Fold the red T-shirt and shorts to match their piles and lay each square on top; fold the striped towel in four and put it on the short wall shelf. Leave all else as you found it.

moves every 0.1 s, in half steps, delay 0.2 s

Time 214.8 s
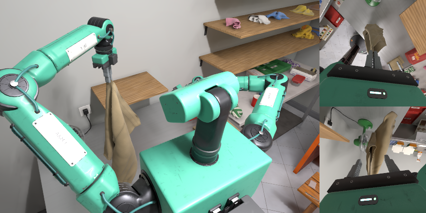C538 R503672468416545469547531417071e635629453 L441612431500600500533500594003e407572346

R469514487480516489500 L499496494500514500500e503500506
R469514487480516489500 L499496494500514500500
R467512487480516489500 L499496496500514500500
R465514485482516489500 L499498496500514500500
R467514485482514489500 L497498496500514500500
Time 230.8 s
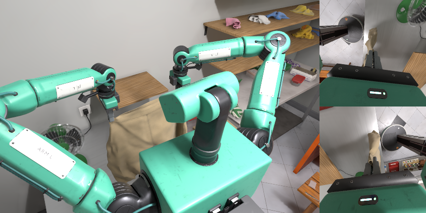C538 R520645448500600500550500413003e613577441 L445645404500600501450499586003e397574325

R524498462 L525500457498498500500e501494484
R524500462500498500500 L523500458e501496484
R524500462e520512501 L523500456500498500500e501496482
R524500462500498500500e520524511 L525500455500498500500e501496484
R524500462e520522509 L525500455e494504489
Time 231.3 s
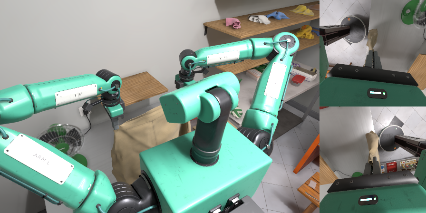C538 R526646439499600500551500414003e618578439 L452646394500600500449499586003e397573321

R524500462500498500500e518510499 L525500457498498500500e487516494
R524500462e517504493 L525500455e489512494
R522498462500498500500e517502491 L523502456500496500500e496502488
R524498462498498498500e517502491 L523500456e502496486
R526500459498498498500e517502491 L525500455e506494485
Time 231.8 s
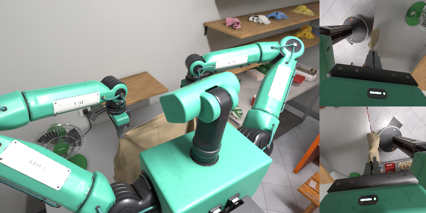C538 R532646429499600500552501415003e624582439 L459646383500600500448500585003e396575317

R524500462500498500500e516504489 L525500457498498500500e506494487
R516498475e511502494 L518500471e505496493
Le500498498
hold
R500498500
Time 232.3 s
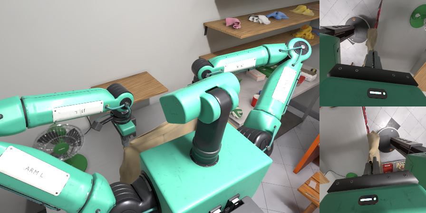C538 R538647420500600500553500415003e629582436 L465647373500600501446499584003e397573313

R500498498
R501498496 L499498496500500500500
R502502498 L501504494
R502510498e500514502 L501510496e500512502
R500518500e500524500 L500518498e502522502
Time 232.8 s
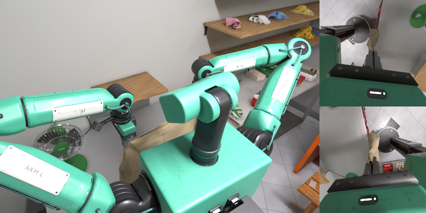C538 R538647420500600500553500415003e629582436 L464647373500600500446500584003e397573313

R500524500e500530500 L498524500e500528502
R500528500e500532502 L498530500e500532502
R502534498e500538502 L500536498e500538502
R502540498e500544502 L499542496e501542504
R502546498e499546504 L499546496e499544506
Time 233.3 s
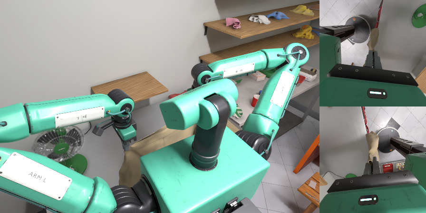C538 R538654420500600500553500415003e629590436 L465654373500600500446500584003e397581313

R500550498e497546505 L500550498e497544509
R500546500e499544504 L500548498e499544506
R502540500e500544502 L500542498e500542502
R502540498e500544502 L499540496e500542502
R501540496e498542502 L501540496e500542502
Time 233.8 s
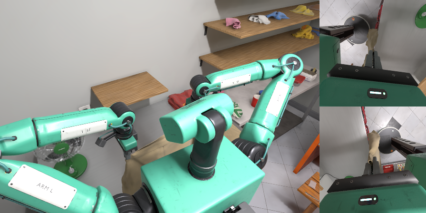C538 R538666420500600500553500415003e629599437 L465666373500600500446500584003e396591313

R502538498e498542500 L499538496e500542502
R502538498e500542500 L500538498e500542502
R502540498e500544502 L500542498e499544504
R502538498e498542502 L500540498e501542504
R502540500e498542502 L500540498e500540502
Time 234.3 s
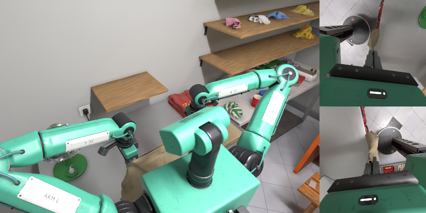C538 R538678420500600500553500415003e629613437 L465678373500600500446500584003e396604313

R502540498e498542502 L499540496e500540502
R502538498e498542502 L499540496e500542502
R500536498e500542500 L500538498e500542502
R500540498e498544500 L500540498e501544504
R502540500e500544500 L500540498e500544502
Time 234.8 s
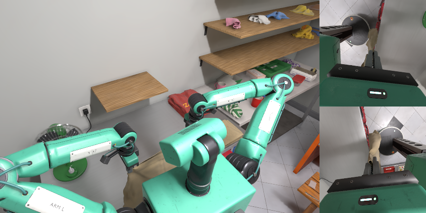C538 R538688420500600500553500415003e629622437 L465688373500600500446500584003e396613313

R502542500e500544502 L500544498e499544504
R502540498e498544502 L501542496e499542504
R502540498e498542502 L501540496e500540502
R502538498e500542500 L499538496e500540500
R502536498e500542500 L500538498e500542502
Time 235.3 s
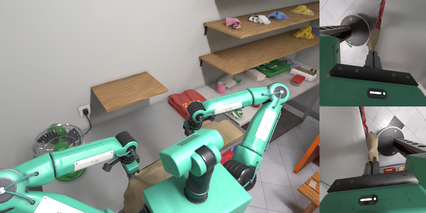C538 R538700420500600500553500415003e629634437 L465700373500600500446500584003e396625314

R502540498e498544502 L500540498e500542502
R500540498e498544502 L500540498e500542502
R500540498e500544502 L500540498e500544502
R502542498e500544500 L499542496e498544502
R502538498e500542500 L499540496e500542502
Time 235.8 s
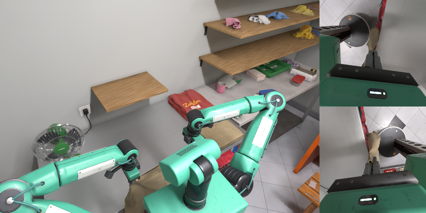C538 R538712420500600500553500415003e628647437 L465712373500600500446500584003e396638313

R502538500e500542500 L500540498e500542502
R502538500e500544500 L500540498e500542502
R502542498e500544502 L500542498e501542504
R502540498e498542502 L500540498e500542502
R500540498e498542502 L499540496e500542502
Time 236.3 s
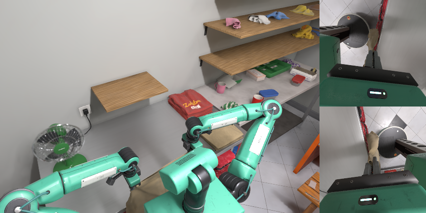C538 R538723420500600500553500415003e629658437 L465724373500600500446500584003e396649313

R500538498e500544502 L499540496e500542502
R502540498e500544502 L500540498e500542502
R502540500e500544500 L502540498e500542502
R502540500e500544500 L502542498e500544502
R502540498e500544500 L500540498e500544502
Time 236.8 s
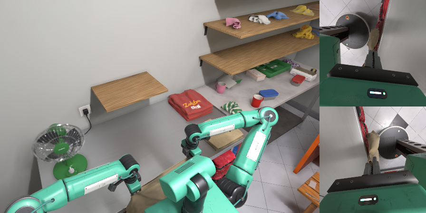C538 R538734420500600500553500415003e629668437 L464734373500600500446500584003e396658313

R502536498e500542500 L500536498e500542500
R500528498e502540498 L499530496e502540498
R500522498e502532498 L499524496e502532498
R502516498e500522500 L500516498e500522500
R502508500e500512502 L500510498e501510504
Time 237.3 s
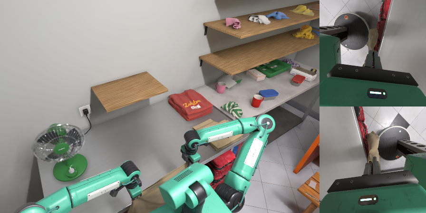C538 R538745420500600500553500415003e629680436 L465745373500600500446500584003e397672313

L500504498e501504504
hold
hold
hold
hold
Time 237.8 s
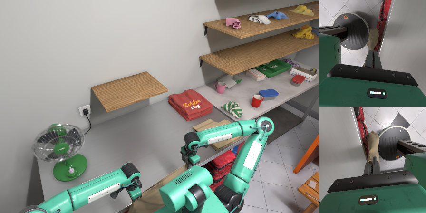C538 R538747420500600500553500415003e629682436 L465747373500600500446500584003e397673313

hold
hold
hold
hold
hold
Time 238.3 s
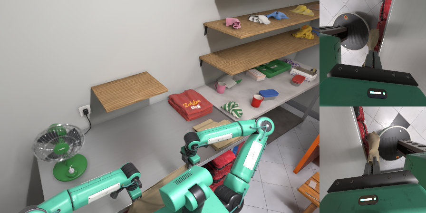C538 R538747420500600500553500415003e629682436 L465747373500600500446500584003e397673313

hold
hold
hold
hold
hold
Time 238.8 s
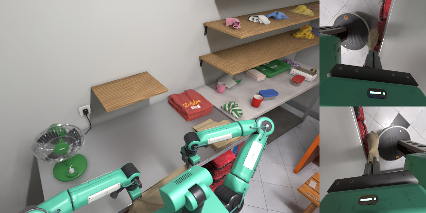C538 R538747420500600500553500415003e629682436 L465747373500600500446500584003e397673313

hold
hold
hold
hold
hold
